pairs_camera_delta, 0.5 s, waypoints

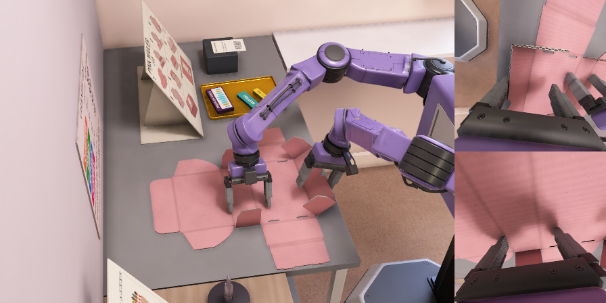R 60 141 1568, 7 93 37, 98 -12 13, 93. L 239 85 1574, -30 74 60, -94 -11 -33, 81. Camera 1186, 0 -74 -68

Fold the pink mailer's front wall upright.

R: position x=+0 y=+7 z=+5 rotation rx=-0.3 ry=+0.2 rz=-0.2 grip=+1 | L: position x=-18 y=-2 z=-4 rotation rx=+3.6 ry=+12.1 rz=-13.2 grip=-11
